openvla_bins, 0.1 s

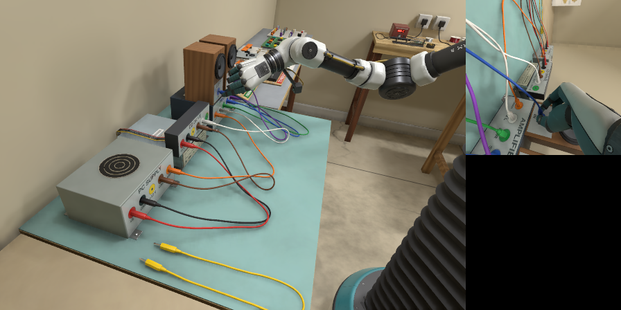R -16 -184 835, -81 27 52, -36 46 -81, 0, tips 14 36 125, 16 56 126, 6 45 63, -10 43 56, -22 42 51. Base. Camera 464, 6 -81 -59

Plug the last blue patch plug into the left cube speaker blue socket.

127 127 128 128 128 128 0 128 130 127 129 127 127 128 128 128 128 128 128 128 128 128 128 128 128
